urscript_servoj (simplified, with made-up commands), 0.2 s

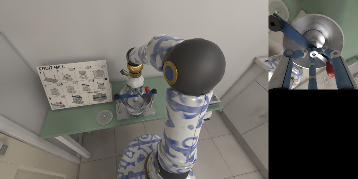R joints 0 11 8 115 -3 54 89, 437 47 1002, 0 -2 -100, 20 -98 2, 14, tips 0 -14 143, 13 11 145, -13 4 145. Torso joints 528. Base. Head -11 50. Camera 14 136 1548, 63 -12 -77, -19 -98 0
servoj([-0.0071, 0.1859, 0.1435, 2.0116, -0.0573, 0.9482, 1.5483])
rq_move(230)
set_thumb([0.000, -0.014, 0.143])
set_index([0.013, 0.011, 0.145])
set_middle([-0.013, 0.004, 0.145])
set_torso([0.528])
set_base([0.000, 0.000, 0.0000])
set_head([-0.1901, 0.8726])

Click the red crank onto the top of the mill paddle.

servoj([-0.0053, 0.1856, 0.1411, 2.0078, -0.0531, 0.9609, 1.5472])
rq_move(184)
set_thumb([0.000, 0.018, 0.119])
set_index([-0.028, -0.016, 0.101])
set_middle([0.029, -0.017, 0.100])
set_base([0.000, 0.000, -0.0001])
